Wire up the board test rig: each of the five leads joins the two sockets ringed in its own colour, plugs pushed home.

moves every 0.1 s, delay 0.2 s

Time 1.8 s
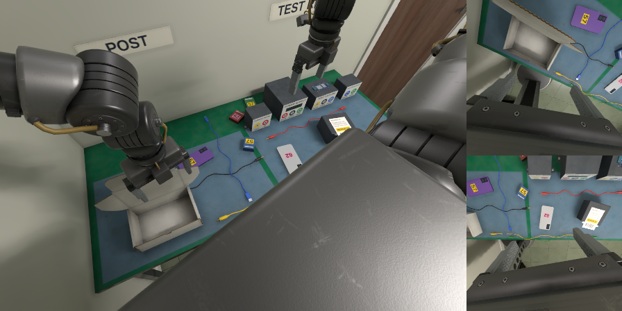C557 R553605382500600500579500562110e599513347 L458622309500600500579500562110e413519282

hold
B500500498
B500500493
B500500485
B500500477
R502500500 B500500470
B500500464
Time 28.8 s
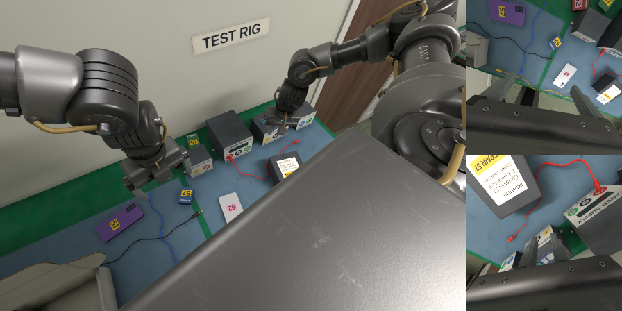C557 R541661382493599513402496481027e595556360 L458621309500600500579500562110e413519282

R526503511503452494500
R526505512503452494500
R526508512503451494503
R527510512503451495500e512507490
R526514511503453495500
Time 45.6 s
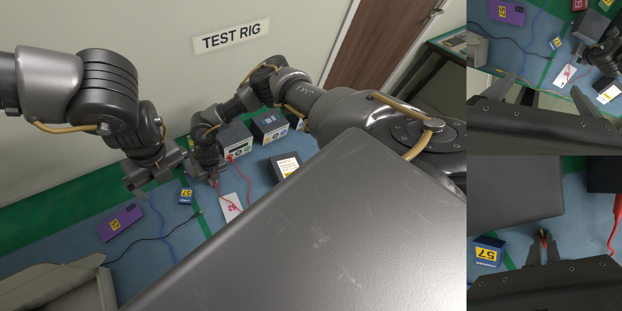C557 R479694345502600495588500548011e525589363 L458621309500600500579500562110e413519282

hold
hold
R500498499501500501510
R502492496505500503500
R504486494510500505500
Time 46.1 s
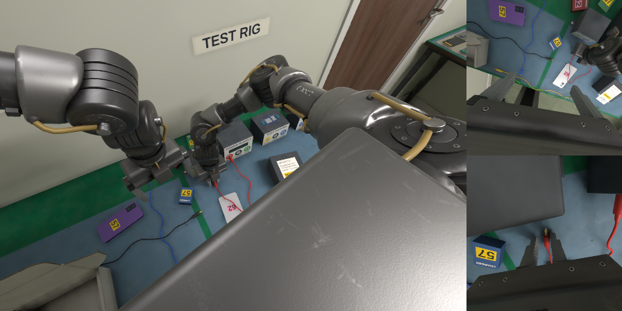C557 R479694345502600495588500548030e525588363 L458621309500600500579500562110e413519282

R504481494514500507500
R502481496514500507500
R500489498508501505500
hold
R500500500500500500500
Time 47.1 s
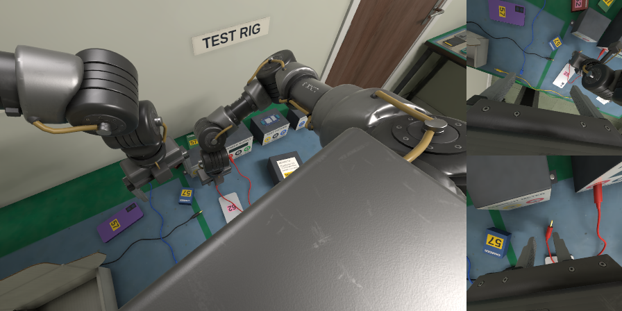C557 R480686343491598515588501547034e529586365 L458621309500600500579500562110e413519282

R501500500503478496500e492493501 L474486489500497500500
R500499500504467494500 L459479483500495500500
R499499500505460492500 L449474478500493500500
R500499500505456492500 L445471477500491500500
R500499501505454491500e488489501 L445471477500489500500
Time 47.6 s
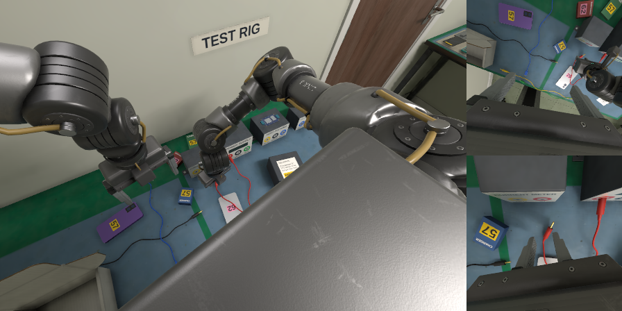C557 R481686343492598517560491580034e525584365 L443613302500600500574500567110e399512271

R501499501505454491500 L447471478499487500500
R501499501505454491500e485488499 L446470478499485500500
R501499500505454490500e493495500 L445470478500483500500
R500499500505454490500 L446472478500482500500
R501500500505454490500e497500499 L446472477499480501500e481487451
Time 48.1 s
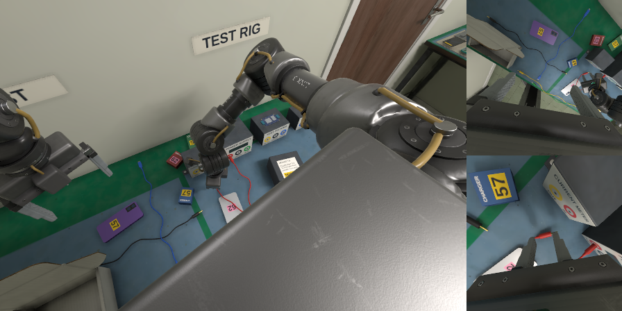C557 R481685343493598520486480597034e519579365 L417599292501600500558499581110e378503245

R500499501505454490500e498501499 L447471478499478501500e486488453
R501500500504455489500e499502499 L449472480500477501500e488491456
R501500500504455489500e499503499 L451474481500478500500e491493462
R501499501504454489500 L458478483499480500500
R501499501504454489500e498501499 L468483487499484500500e500493480
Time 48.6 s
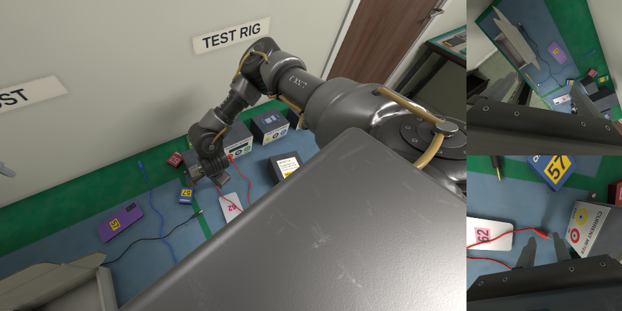C557 R481685343494597522416483552034e518580365 L389584281500600501523499597110e370498221

R500499501504454488500 L483491494500491501500e503494490
R501500500504454488500e497503498 L495496499
R501500501504454488500
R502500501504455488500e496500498
R500499501504455487500e498502499
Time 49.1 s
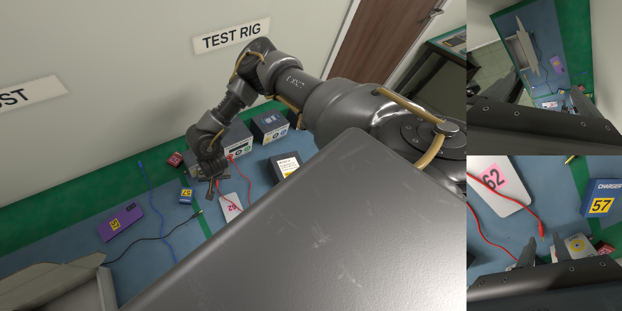C557 R482685344495597525408505462034e516579364 L377578276500600500504500600110e370496215

R500499500503455487500
R500500500503454486500e497501499
R501499501503455487500
R501500500503455486500e495501498
R501499501503455486500e497502498
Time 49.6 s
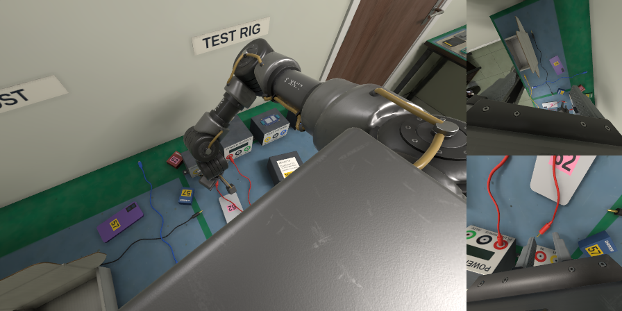C557 R482684344497596527461524411034e514579364 L377578276500600500504500600110e370496215

R501500500503455485500
R500499500503455486500e497502498
R500499500503455485500
R502499501502455485500e498501498
R500499501502455485500e498502498
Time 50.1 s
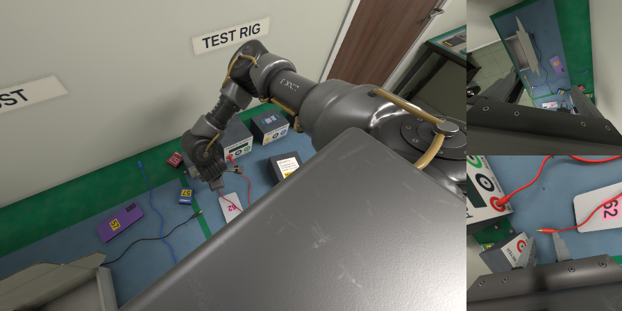C557 R482684344498595530544528415034e512580362 L377578276500600500505500600110e370496215

R501500501502456484500
R501499501502458485500e492497497
R500498501502461486500e497501498
R501499500502469489500
R501500500501479492500
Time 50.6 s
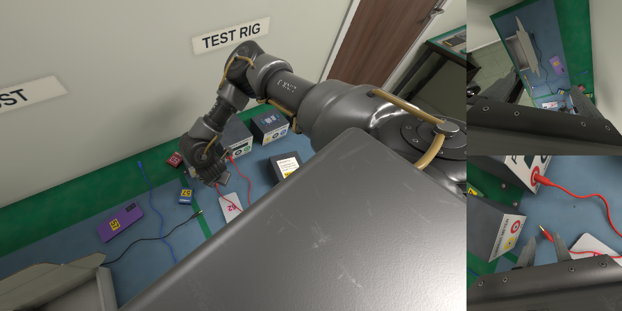C557 R482684345499594533596509475034e510579361 L377578276500600500504500600110e370496215

R501500500500489495500
R500500500
hold
hold
R500506500506499501495
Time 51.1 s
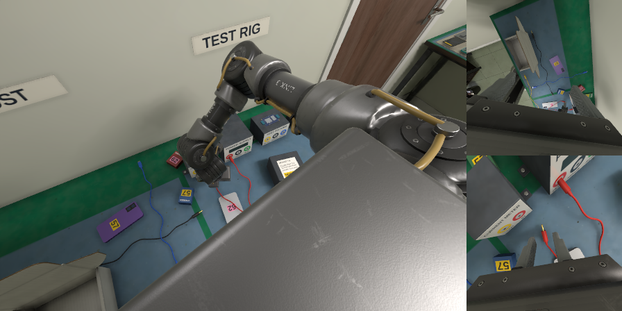C557 R483683345500594534600499502034e508579361 L377578276500600500504500600110e370496215

R500513500511498501489
R500519500513498501500
R499520501511498502500
R499518500507499501500
R501513500
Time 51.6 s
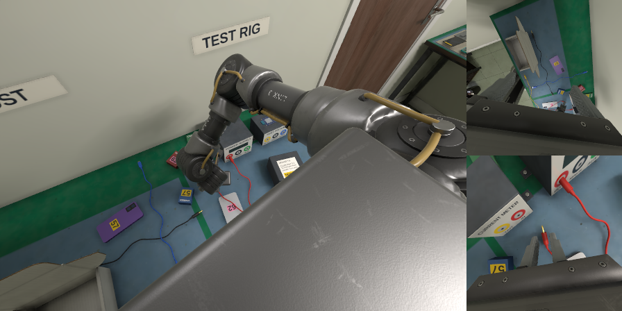C557 R482689345498588547600500504023e502588354 L377578276500600500505500600110e370496215

R501507500
hold
R500500500
R500500500500500500477
hold
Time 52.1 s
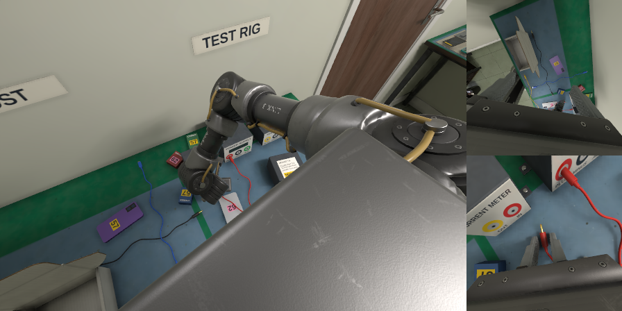C557 R482694345497586551600500505023e501591352 L377578276500600500505500600110e370496215

hold
hold
hold
hold
R500485500
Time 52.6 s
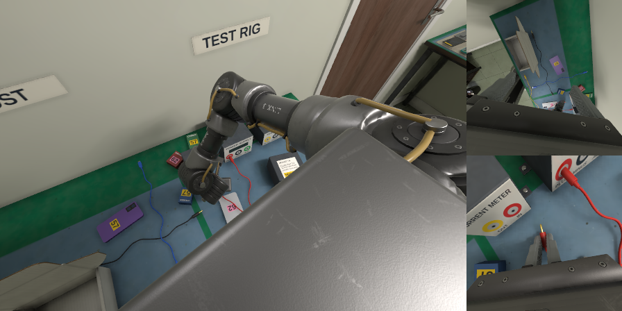C557 R482694345497586551600500505011e501591352 L377578276500600500504500600110e370496215

R500472499499502502500
R499473499498515509500
R500483499497530517500e501488506
R500490500497538522500e503492505
R500493499496540523500e503492505
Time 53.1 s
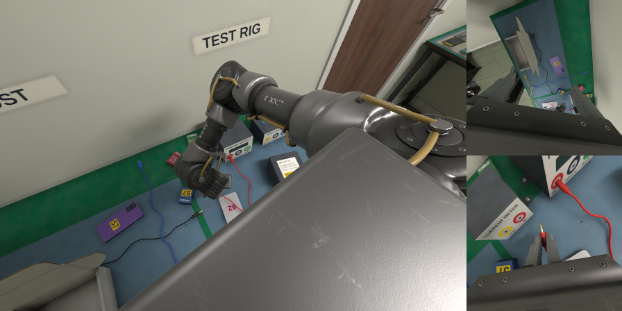C556 R482684345497587549598513483011e501585355 L377578276500600500505500600110e370496215

R500495499496540523500e503493505
R500496499496539522500e506496505
R500496498496536519500
R500497498496533518500e506498504
R500497499497530516500e500494503
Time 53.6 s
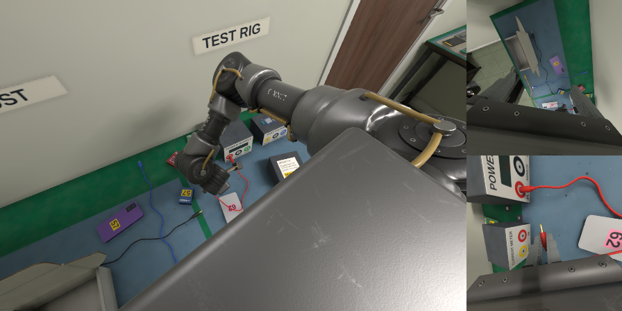C557 R482682344495589546552541425011e504583357 L377578276500600500504500600110e370496215

R500497499497528514500
R500498499497526513500
R500498499497523512500
R500498499497522511500
R500498498497521510500e500497501
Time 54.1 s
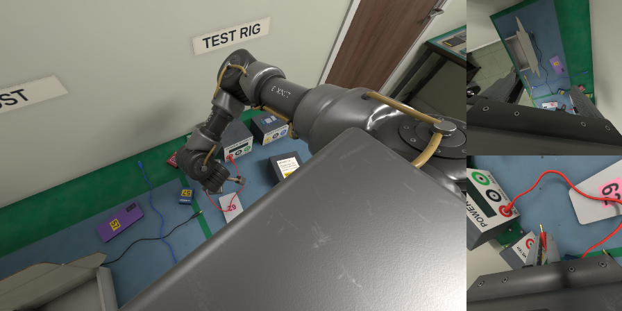C557 R482680344494590543498543410011e507582359 L377578276500600500505500600110e370496215

R500498499498520510500e495492501
R500498499498517509500
R500499499498513506500
R500500499499510504500
R500500500499508503500
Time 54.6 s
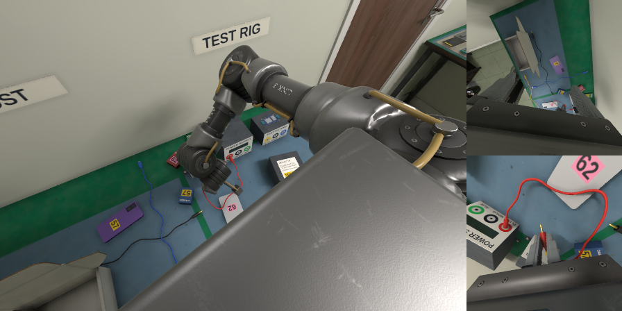C556 R482679343493591541462536415011e507581360 L377578276500600500505500600110e370496215

R500499500499506503500
R500499500499506503500
R500499499499506503500
R500500499499506503500
R500500499500505503500
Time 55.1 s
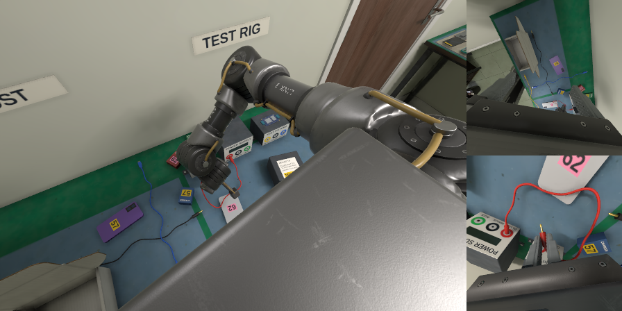C557 R482679343493591541450532420011e508581360 L377578276500600500505500600110e370496215

R500501500500505502500
R499501500499506502500
R499500500499507503500
R500500500499508504500e501499501
R500501500498511505500
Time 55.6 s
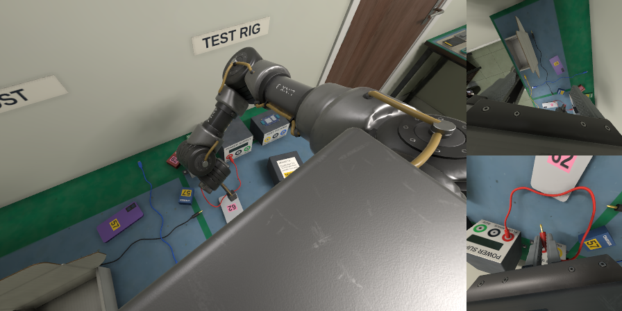C557 R482679343493591540440528426011e509582360 L377578276500600500504500600110e370496215

R500501500498515507500
R500502500497522510500
R500502500497527512500
R499502501496534514500e507503502
R499503501495539517500e504497503
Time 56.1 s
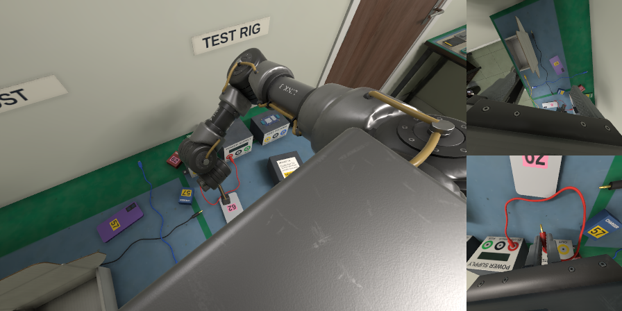C557 R482680343493592539415514449011e512584361 L377578276500600500505500600110e370496215

R499503501494543518500
R499503500493545518500
R499503500493545518500
R500504501494544517500e515508502
R500504501493543516500
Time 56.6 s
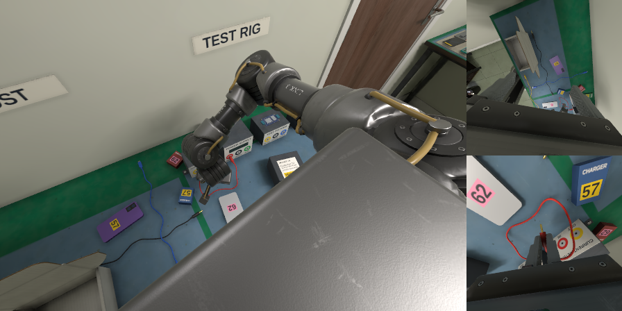C557 R481682343492593535405483524011e518586362 L377578276500600500505500600110e370496215

R499503501493542515500
R499502500494537513500
R499502500495533512500
R499502500495531511500
R500502501495531510500e509506499
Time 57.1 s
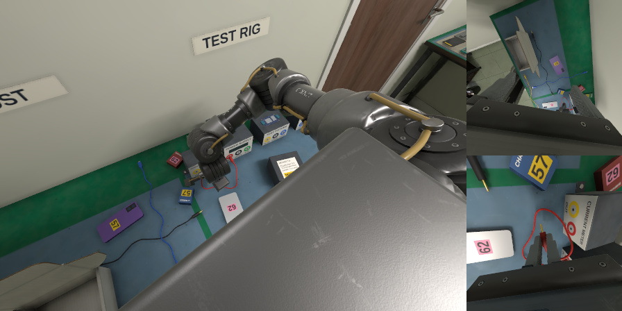C557 R481684343490595530451469582011e526591363 L377578276500600500504500600110e370496215

R499503501495531510500
R499502501495530510500
R499502501495529509500
R499502501496527508500
R499502501496527508500e505504499
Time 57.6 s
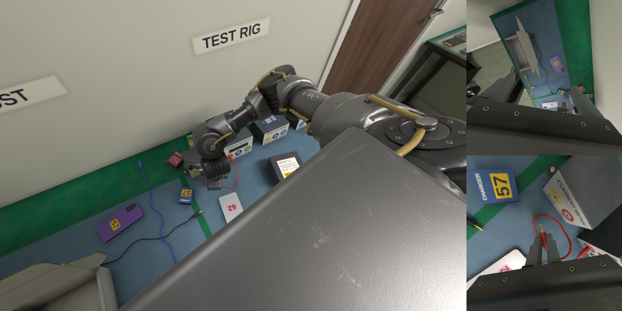C557 R480685344489596527508474596011e531595362 L377578276500600500504500600110e370496215

R499502501496528508500
R499502502495527508500
R499502502495527508500
R499502502495527508500
R498502502496526507500
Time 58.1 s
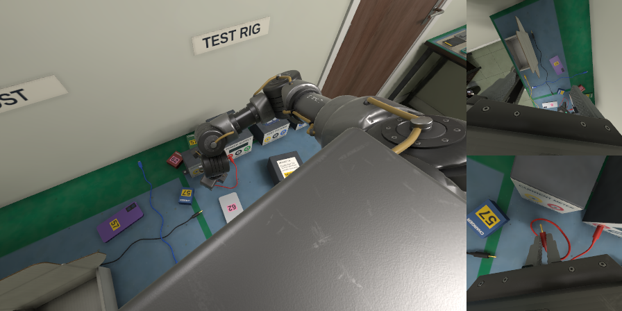C557 R480686345489596525557486581011e535598361 L377578276500600500505500600110e370496215

R499502502496525507500
R498502503496524506500
R495502508497517504500
R493502512498509503500
R495501509499504502500
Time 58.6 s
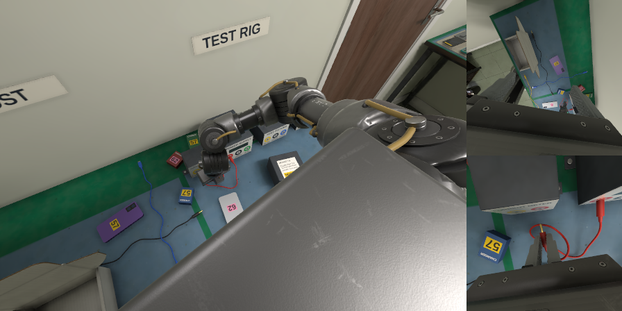C557 R478687347488597523586499551011e538601360 L377578276500600500505500600110e370496215

hold
hold
hold
hold
hold
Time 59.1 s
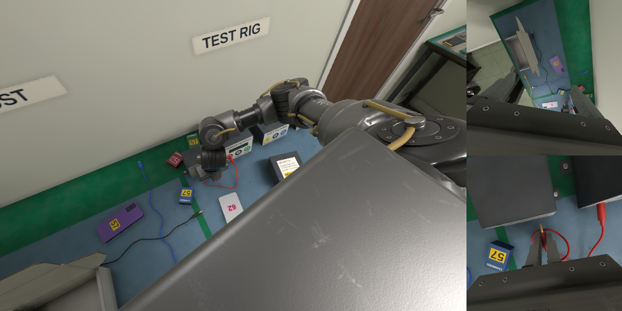C557 R477687349487597522588501547011e539601360 L377578276500600500504500600110e370496215

R499499503501500499500
R498499505
R498499505
R498500505
R498500505
R497500505
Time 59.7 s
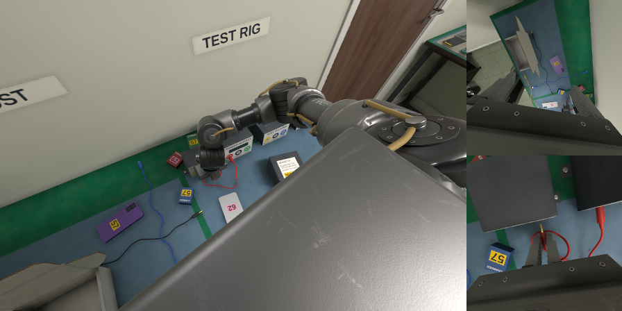C557 R476687351488597523588500548011e538600360 L377578276500600500504500600110e370496215

R497500504
R497500505
R496500507
R497501507
R498501505
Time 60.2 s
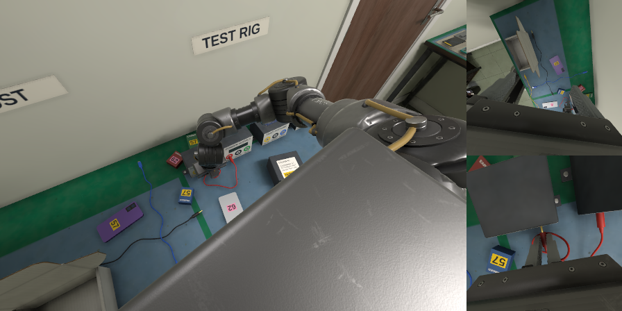C556 R475687354488597523588500548011e537600361 L377578276500600500504500600110e370496216

R499501503
hold
hold
hold
R498501504
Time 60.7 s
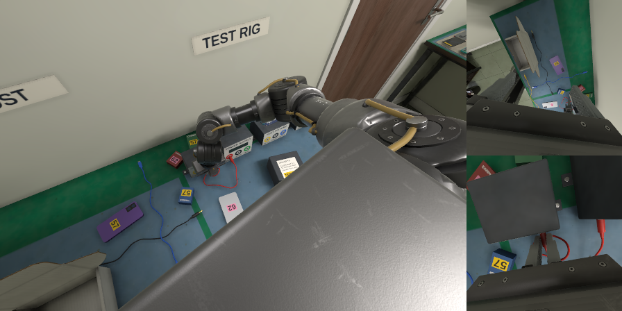C556 R474687355488597523588500548011e537599361 L377578276500600500504500600110e370496216

R497501506
R496501507
R496501509
R495501511
R494501513
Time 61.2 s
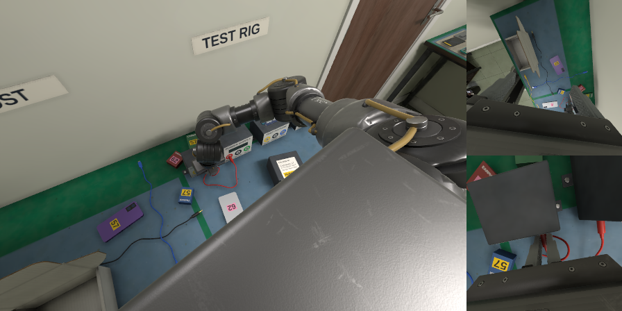C556 R474687356488597522588499548011e536599361 L377578276500600501504499600110e369496216

R492501515
R492500516
R492500515
R499501502500500500500
R499500502502501501500
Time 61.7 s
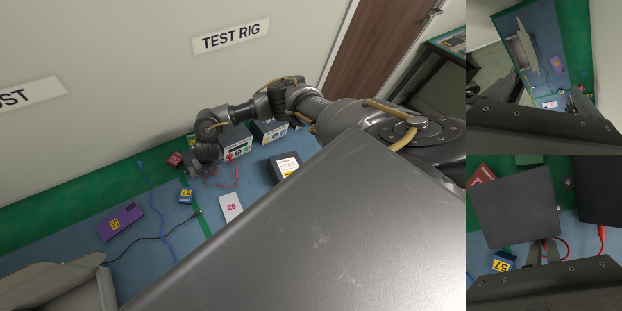C556 R473687357489597521588499548011e535599362 L377578276500600501505499600110e369496216

hold
hold
hold
hold
R500499501502500501500
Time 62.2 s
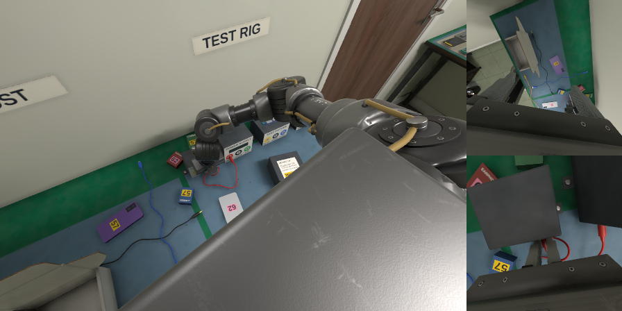C556 R473687356489597522588499548011e536599361 L377578276500600500505500600110e370496216

R500499499
hold
R501499499
hold
hold
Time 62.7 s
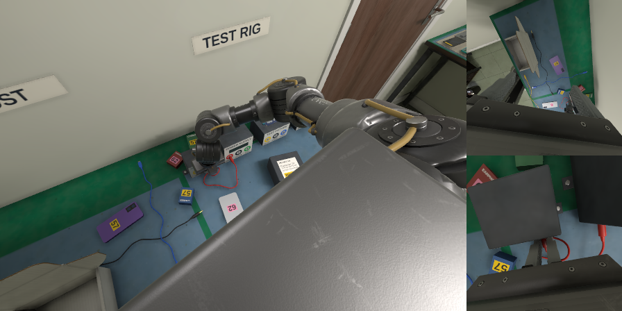C557 R474687356488597523588499548011e537600360 L377578276500600500504500600110e370496215

hold
R500500500
hold
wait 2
R500500500500500500512
hold
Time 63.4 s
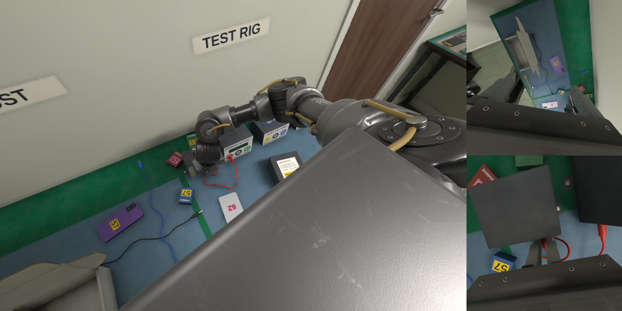C557 R473687356488597523588499548011e537600360 L377578276500600500504500600110e370496215

hold
hold
R501494498
R503482493
R504472487500498499500e495486507
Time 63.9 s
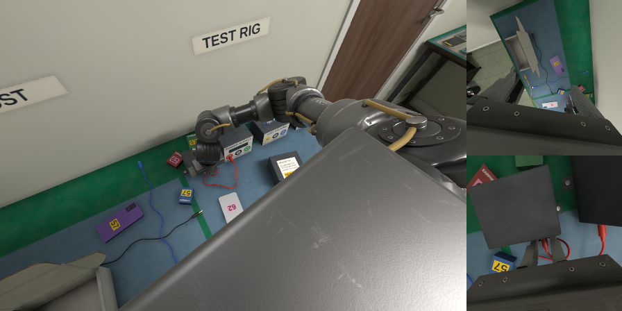C557 R474687355488597523588499548023e537599360 L377578276500600500504500600110e370496215

R502472481501491498500e485478509
R498478476501482495500e474471510
R495486472501472492500e463465508
R493491468501464490500e457466503
R492497466500459489500e458477496
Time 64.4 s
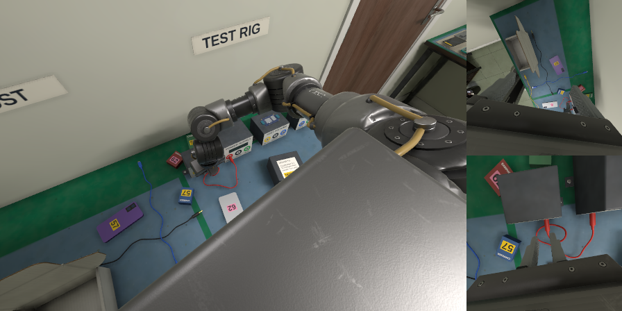C557 R474675347488597522578495563023e527587365 L377578276500600500504500600110e370496215

R492500464499457489503e459482492
R492501464498457490500e462488488
R491501464498456491505
R491501464497456491500
R492501464497456492500
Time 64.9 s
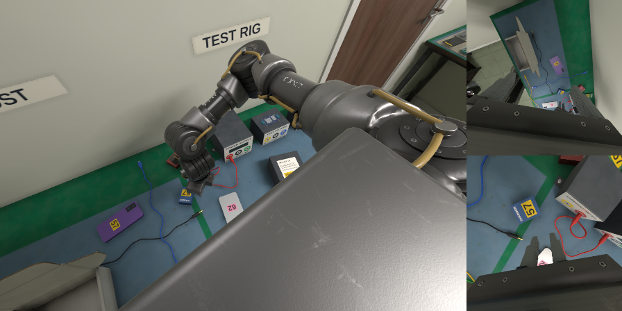C557 R470674328493599514511487599028e507579360 L377578276500600500505500600110e370496215

R491501464496455493500
R491501464495455494504e473497483
R491501464494455495500
R492501464494456496503
R491501462494455497500
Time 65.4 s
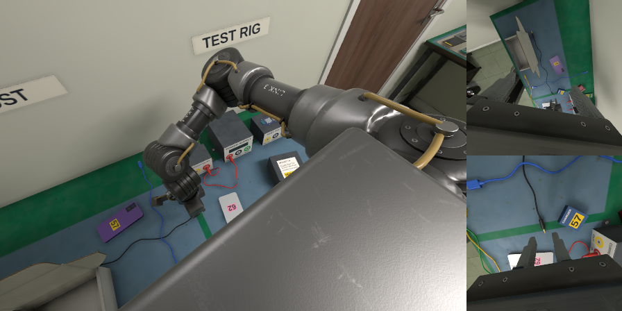C557 R465675309498600504434496575032e493578352 L377578276500600500504500600110e370496215

R491500462493456498500
R490501461493456499500e475497478
R490501460493458500503
R489501457492458501500
R490502457492462501500
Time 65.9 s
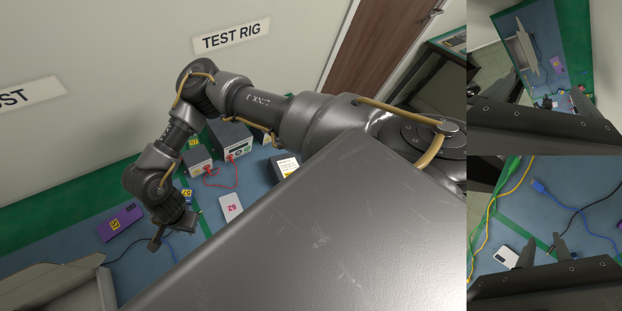C557 R460676289504600493400505503038e480578340 L377578276500600500505500600110e370496215

R491506462494470501500
R493512471495479501500e491516479
R495518483497489501500e500524486
R498519493
R500511498
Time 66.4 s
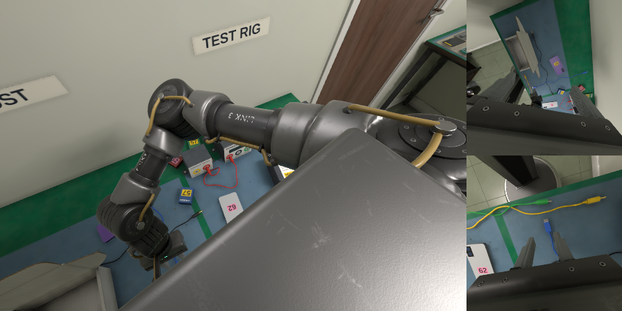C556 R455681270509598485414501449038e473585329 L377578276500600500505500600110e370496215

hold
hold
R500507501503501502495e504510498
R499515503506502504489e506520494
R499521502506502504500e506522491
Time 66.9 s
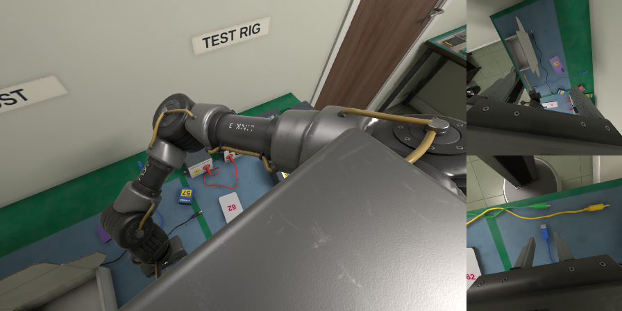C557 R454684269509599485414500449038e474589327 L377578276500600500504500600110e370496215

R499523502505502503500e506521490
R500519501503501502500e507519492
R500514501e507516496
R500507500e504509498
hold
